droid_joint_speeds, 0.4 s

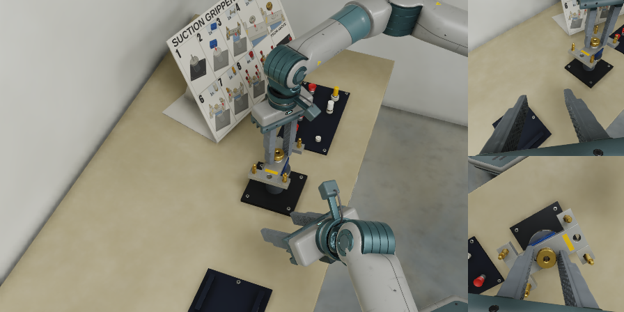R joints 96 11 -91 77 -84 91 -77, 669 1 993, 0 0 -100, 61 79 0, 38. L joints 109 73 -98 132 -102 51 31, 581 264 1093, 60 -42 -68, -57 -82 0, 58. Torso joints 684. Base. Camera 428 942 2062, 23 -63 -75, -94 -35 1

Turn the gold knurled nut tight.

[0.00, 0.01, 0.02, 0.00, 0.00, 0.01, -2.07, 0.70, 0.01, 0.00, 0.01, 0.00, 0.01, 0.01, 0.00, 0.55, -0.005, 0.000, 0.000, 0.000]
